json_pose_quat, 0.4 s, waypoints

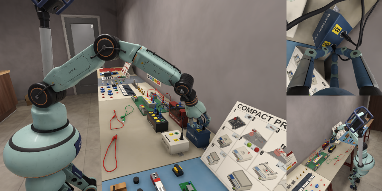R 684 -229 117, 50 5 -86, 86 13 50, 11, tips 0 -16 147, 7 7 144, -12 8 147. Base. Camera 229 -777 499, 26 91 -33, 96 -28 -1
{"arm": {"position": [0.684, -0.229, 0.117], "rotation": [0.177, 0.633, 0.729, 0.190], "gripper": 0.011, "thumb": [0.000, -0.016, 0.147], "index": [0.007, 0.007, 0.144], "middle": [-0.012, 0.008, 0.147]}, "base": [0.000, 0.000, 0.000]}

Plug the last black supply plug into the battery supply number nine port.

{"arm": {"position": [0.686, -0.227, 0.108], "rotation": [0.171, 0.634, 0.731, 0.187], "gripper": 0.000, "index": [0.003, 0.003, 0.142], "middle": [-0.004, 0.002, 0.143]}}
